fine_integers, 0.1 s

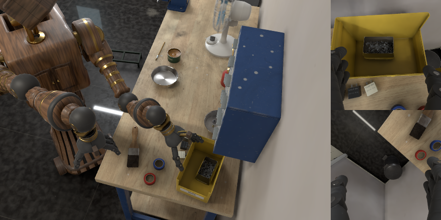R 679 11 296, 0 0 -100, 0 100 0, 126, tips 0 -75 145, 23 74 147, 0 74 147, -23 74 147. L 777 354 159, 53 37 -77, 50 -86 -7, 126, tips 0 73 145, 23 -71 147, 0 -71 147, -23 -71 147. Camera 1220 -35 1253, -50 31 -81, 50 86 1
67904,1070,29594,-3,-31401,6,12610,0,-7530,14509,2303,7362,14674,0,7362,14674,-2303,7362,14674,77732,35368,15880,-26614,-6772,-9359,12610,0,7309,14493,2303,-7081,14702,0,-7126,14707,-2303,-7099,14699

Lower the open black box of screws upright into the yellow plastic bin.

67926,1089,29597,-3,-31408,4,12610,0,-7528,14510,2303,7360,14675,0,7360,14675,-2303,7360,14675,75146,33565,18345,-26496,-7425,-10162,12610,0,7327,14488,2303,-7073,14709,0,-7106,14713,-2303,-7169,14696
